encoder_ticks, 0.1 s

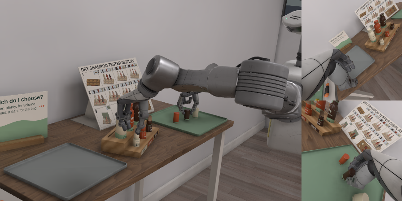R joints 24 75 -33 126 53 -59 38, 574 -356 893, 0 -1 -100, 95 30 0, 20, tips 16 33 133, 25 69 135, 7 69 135, -11 44 66. L joints 78 111 -79 139 79 -46 41, 502 397 1053, -1 0 -100, -97 25 1, 31, tips 15 -27 134, 26 -74 135, 7 -74 135, -11 -44 71. Torso joints 679. Base. Camera -22 1462 1497, 39 -88 -28, -90 -42 7
2318,2906,1677,3484,2646,1375,2482,20,16,33,133,25,69,135,7,69,135,-11,44,66,2934,3310,1153,3626,2942,1521,2512,31,15,-27,134,26,-74,135,7,-74,135,-11,-44,71,679,0,0,2048

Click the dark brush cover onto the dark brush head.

2362,2913,1674,3504,2709,1366,2431,5,17,50,128,25,61,132,7,62,131,-11,45,63,2934,3310,1153,3625,2942,1522,2512,31,14,-27,134,26,-74,135,7,-74,135,-11,-44,71,679,0,0,2048
